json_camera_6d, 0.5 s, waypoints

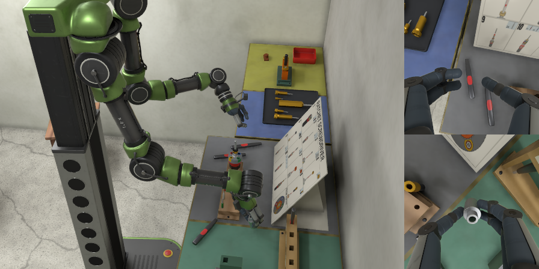R 181 311 1711, 30 77 57, 63 29 -72, 21, tips 0 -20 145, 12 18 147, -12 18 147. L 190 -48 2049, 59 65 49, -4 62 -78, 32, tips 0 25 130, 12 -24 131, -12 -24 131. Base. Camera 2223, -2 -78 -62
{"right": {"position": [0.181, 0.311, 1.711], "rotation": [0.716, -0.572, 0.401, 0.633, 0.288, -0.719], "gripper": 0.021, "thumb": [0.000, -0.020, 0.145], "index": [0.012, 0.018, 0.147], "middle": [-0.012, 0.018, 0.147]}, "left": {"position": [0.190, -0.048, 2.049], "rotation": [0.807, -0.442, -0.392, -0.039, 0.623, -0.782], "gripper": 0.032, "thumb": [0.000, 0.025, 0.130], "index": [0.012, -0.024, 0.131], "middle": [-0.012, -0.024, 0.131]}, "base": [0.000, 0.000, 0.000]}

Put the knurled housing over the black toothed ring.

{"right": {"position": [0.182, 0.260, 1.736], "rotation": [-0.001, -0.743, 0.670, 0.841, -0.363, -0.401], "gripper": 0.007, "thumb": [0.000, -0.013, 0.142], "index": [0.012, 0.011, 0.145], "middle": [-0.012, 0.011, 0.145]}, "left": {"position": [0.190, -0.048, 2.048], "rotation": [0.807, -0.441, -0.392, -0.039, 0.623, -0.782], "gripper": 0.032, "thumb": [0.000, 0.025, 0.130], "index": [0.012, -0.024, 0.131], "middle": [-0.012, -0.024, 0.131]}, "base": [0.000, 0.000, 0.000]}
